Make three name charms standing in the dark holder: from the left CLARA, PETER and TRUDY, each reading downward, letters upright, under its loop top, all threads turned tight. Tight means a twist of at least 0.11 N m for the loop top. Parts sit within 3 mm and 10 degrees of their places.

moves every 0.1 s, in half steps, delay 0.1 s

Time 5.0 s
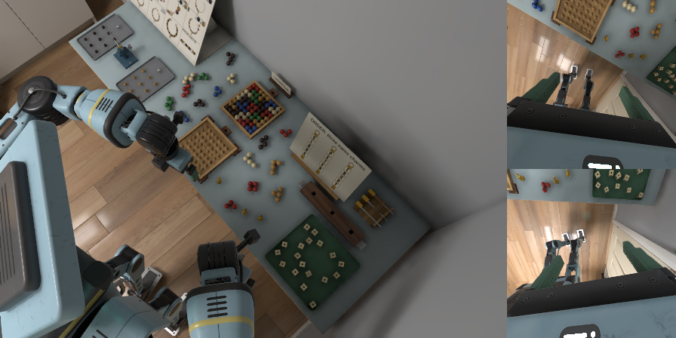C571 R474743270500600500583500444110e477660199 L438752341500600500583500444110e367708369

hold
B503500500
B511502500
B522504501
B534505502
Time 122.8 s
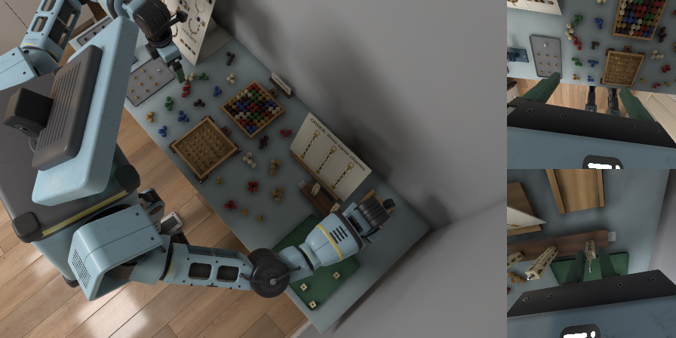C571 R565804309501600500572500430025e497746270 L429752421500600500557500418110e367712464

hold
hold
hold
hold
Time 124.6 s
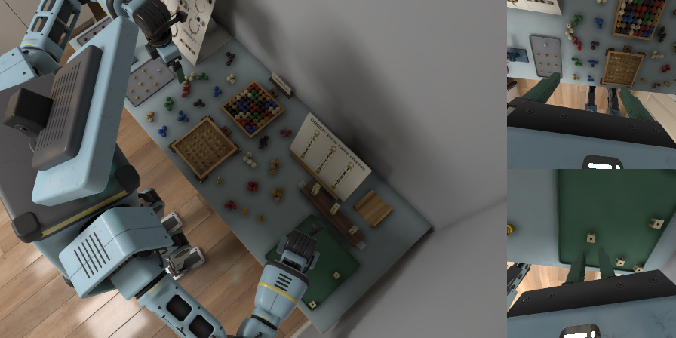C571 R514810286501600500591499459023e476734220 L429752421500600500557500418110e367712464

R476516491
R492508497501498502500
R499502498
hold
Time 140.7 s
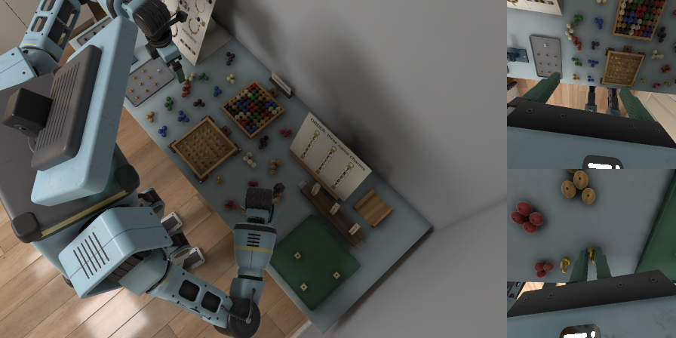C571 R492818321500600500584500446009e477765245 L429752421500600500557500418110e367712464

hold
hold
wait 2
R500472500
R506442499500494500500
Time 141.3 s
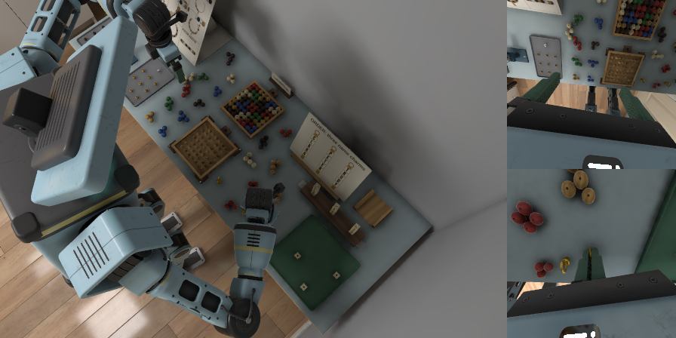C571 R492816321500600500584500446003e478764245 L429752421500600500557500418110e367712464

R540428496501466502500
R572428490499436503500e541442500
R590440487500420500500e549418496
R598454486500412500500e547408497
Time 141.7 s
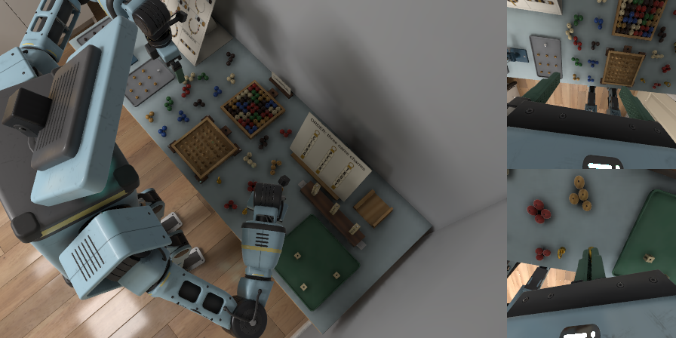C571 R503802320500600500597500477003e486752244 L429752421500600500557500418110e367712464

R598462486500414500500e539412500
R594464485502418499500e528432505
R589466485502420499500e518460512
R589468485502418499500e515476520
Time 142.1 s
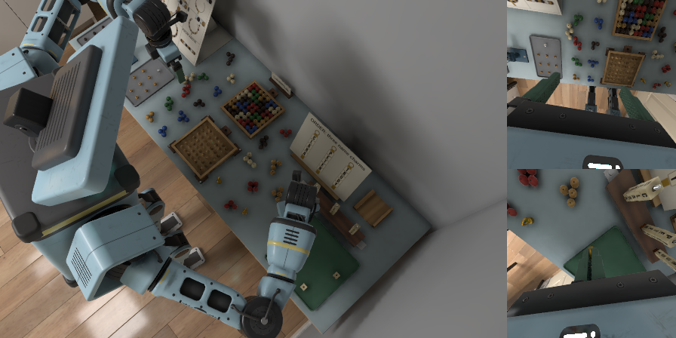C571 R524794316500600500592500540003e493737245 L429752421500600500557500418110e367712464

R588470486500418500500
R588468488500418500500
R588468488501418497500
R586470487501422497500
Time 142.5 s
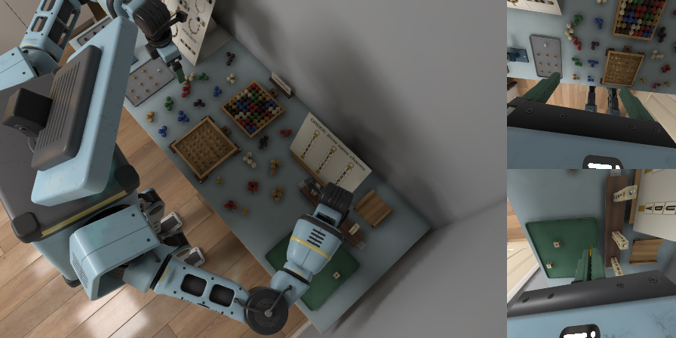C571 R544787313500600500551500586003e497733252 L429752421500600500557500418110e367712464

R581472486499424498500
R576476489499430498500
R560488492499444498500
R541500493499460498500
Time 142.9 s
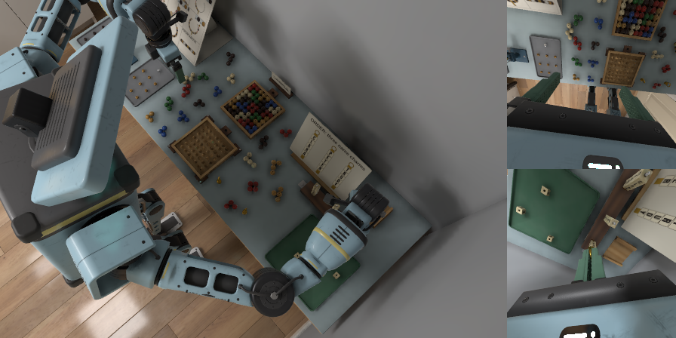C571 R561781310500600501499499600003e500730263 L429752421500600500557500418110e367712464

R520502496499480498500
R506500499
hold
hold
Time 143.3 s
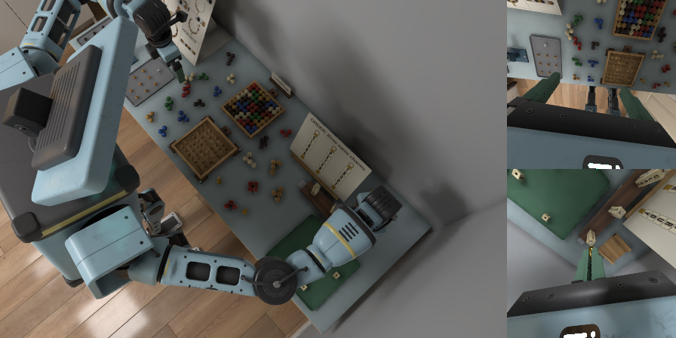C571 R565781309501600500486500599003e501730265 L429752421500600500557500418110e367712464

hold
hold
R497516499
R497530499
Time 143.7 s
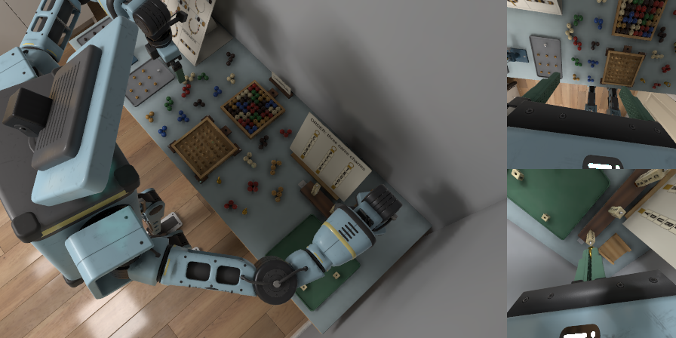C571 R565782309501600500486500599003e501730265 L429752421500600500557500418110e367712464

R497530499500498500500
R497524499
R499520498
R500514500500508500500
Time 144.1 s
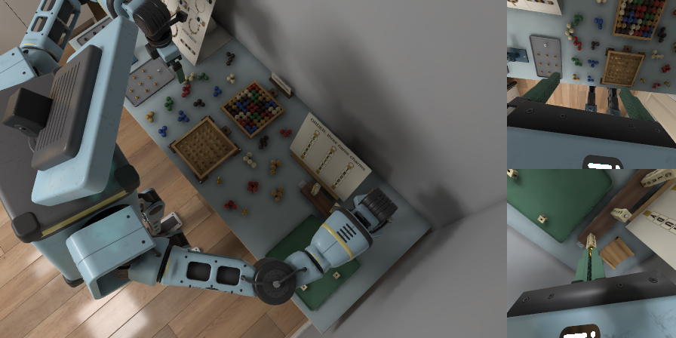C571 R565788309501600500485500599003e500733265 L429752421500600500557500418110e367712464

R499508503500548500500
R498506501500588500500e501500502
R498506501500608500500
R500506500501612502500
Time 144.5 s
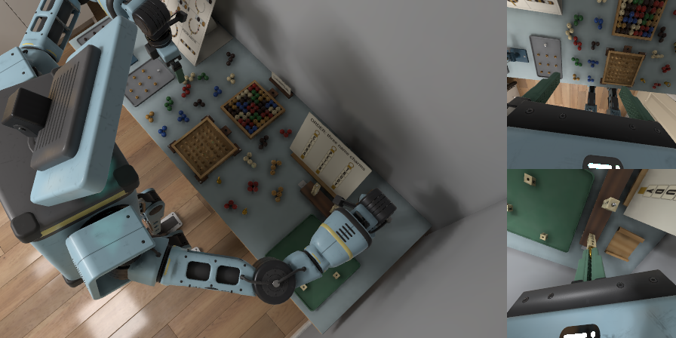C571 R565789309502600500549499587003e500733265 L429752421500600500557500418110e367712464

R500506500501610502500
R499506503501612502500
R499506503500612500500e501502502
R499506503500610500500
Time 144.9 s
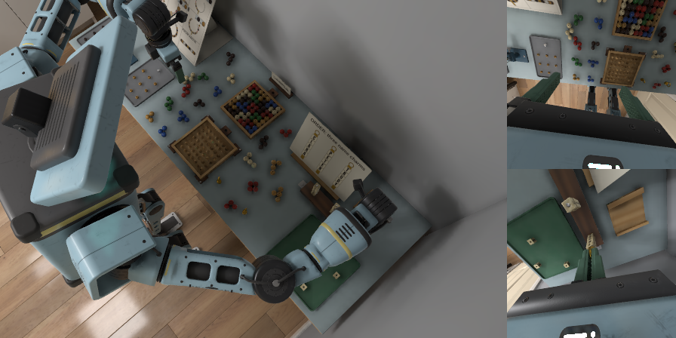C571 R565789309501600499595499531003e500734266 L429752421500600500557500418110e367712464

R501506502503612501500
R501506502503612501500
R501506502502610499500
R501506502500610500500
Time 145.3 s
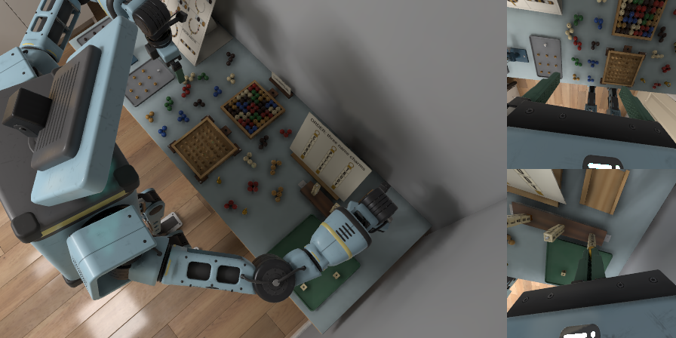C571 R565789309501600500586499450003e500735267 L429752421500600500557500418110e367712464

R500506500500612500500
R500506500502612499500e499504498
R502506499502610499500
R502506499500612500500
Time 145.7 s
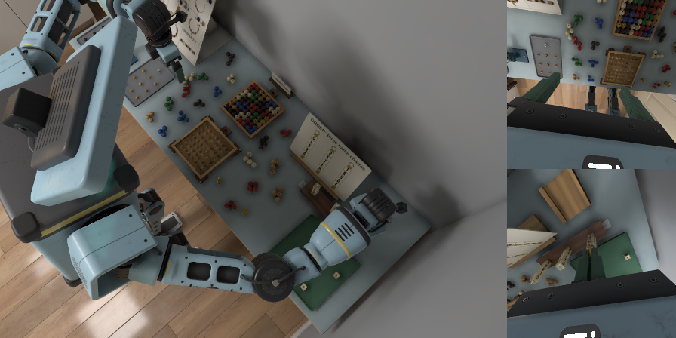C571 R565789309501600500520500402003e500736267 L429752421500600500557500418110e367712464

R500506500500612500500
R499506498499610498500
R499506498500612500500e498506496
R499506498500612500500
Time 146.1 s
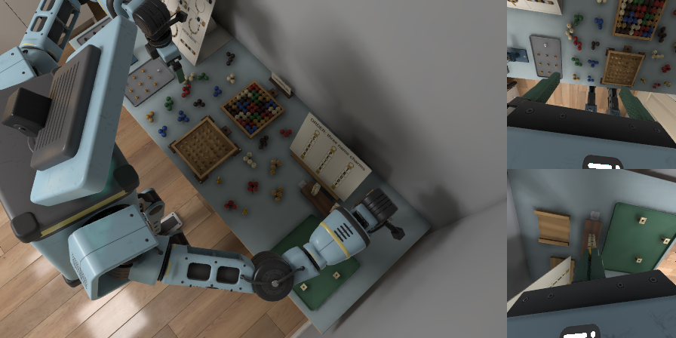C571 R565789309501600500440500420003e499738268 L429752421500600500557500418110e367712464

R499506498500612500500
R499506498500610500500
R497506499500612500500
R498506501500612500500
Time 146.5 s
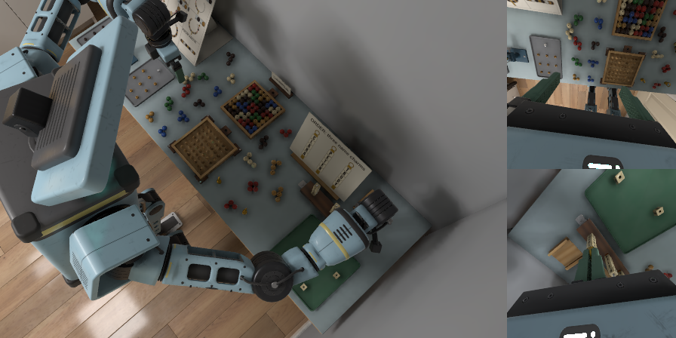C571 R565789309501600500400501503003e499740268 L429752421500600500557500418110e367712464

R498506501498612501500e499506503
R498506501498604501500
R499506498500564500500
R499506498500522500500
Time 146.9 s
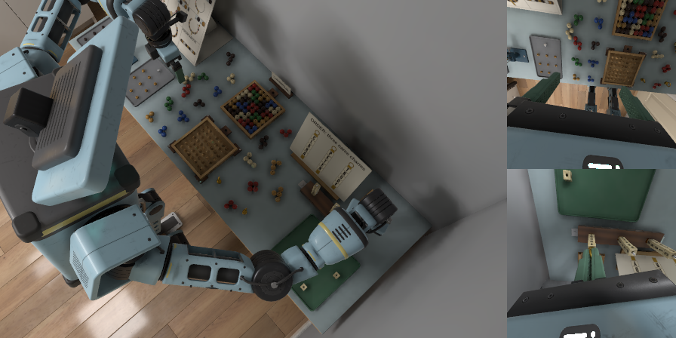C571 R565789309501600500418501557003e499741268 L429752421500600500557500418110e367712464

hold
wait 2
R500504500500502500530
hold
hold
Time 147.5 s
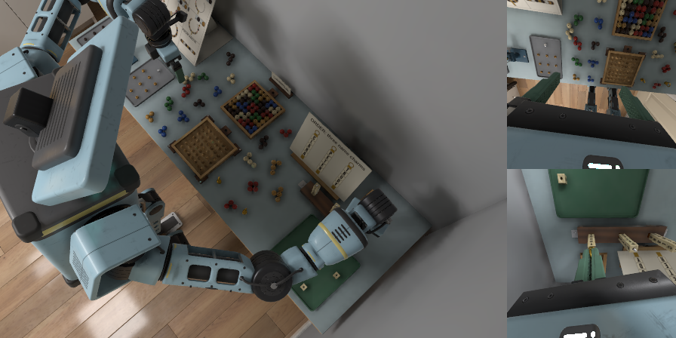C571 R565789309501600500419501559016e498742268 L429752421500600500557500418110e367712464

hold
R499500498500492500500
R499500498500450500500
R502500499498406501500
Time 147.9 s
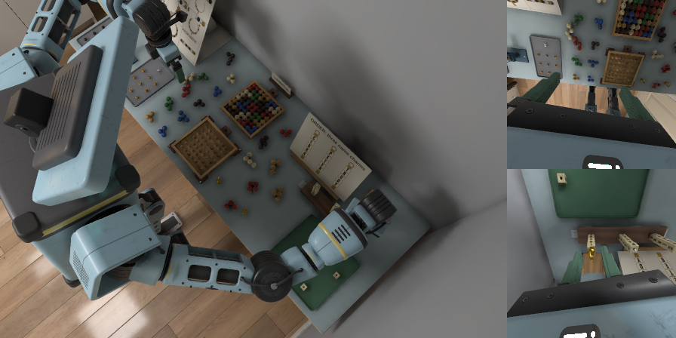C571 R565789309501600500415501553033e498741267 L429752421500600500557500418110e367712464

R503498501499386503500
R501500502501384502500
R500500500500384500500e502486495
R500500500500384500500
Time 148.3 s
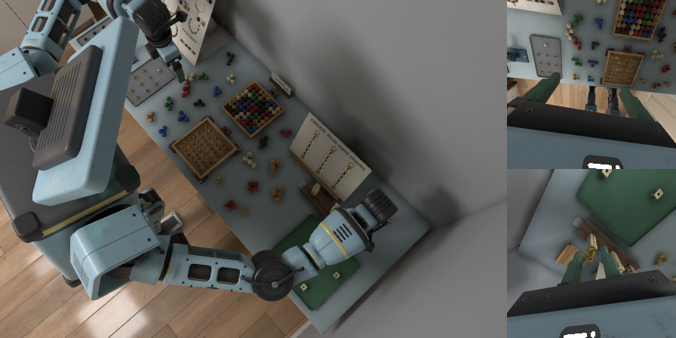C571 R565789309501600500404501470033e499739267 L429752421500600500557500418110e367712464

R501498502501384502500
R501504502501382502500
R501500502500384500500
R500500500500384500500
